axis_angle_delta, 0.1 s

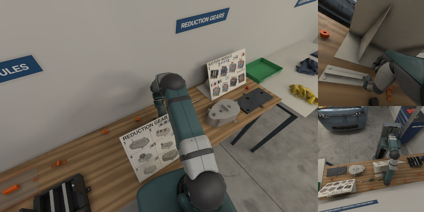R 525 -43 46, -4 -9 -99, -98 18 3, 10, tips 17 29 107, 18 65 108, 6 43 74. Base. Head -17 50. Camera 13 150 853, 62 -19 -76, -29 -96 0

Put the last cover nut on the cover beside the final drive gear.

position: -0.1 0.2 -2.0; rotation: 0.49 -0.74 -0.46 0.1; gripper: 1.0; thumb: 0.0 0.0 0.0; index: 0.0 0.0 0.0; middle: 0.0 0.0 -0.1
base: 0.0 0.0 0.0
